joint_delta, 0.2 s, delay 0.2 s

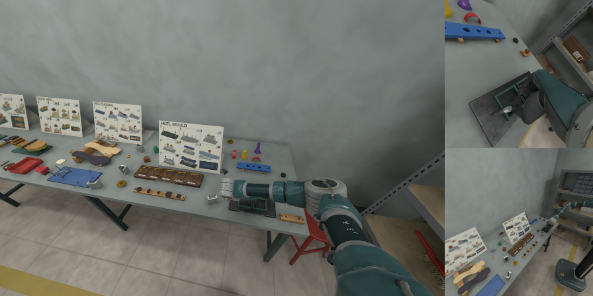R joints 62 28 -100 85 -141 97 -36, 529 -160 53, 5 -4 -100, 26 -96 5, 0, tips 17 35 107, 19 54 108, 7 43 67, -10 41 60, -21 40 54. Torso joints 826. Base. Camera 138 -9 755, 75 -5 -66, -7 -100 0

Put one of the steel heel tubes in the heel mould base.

R492493496484495489502500t500503499i500497499m500500500r500500500l500500500 B500500500
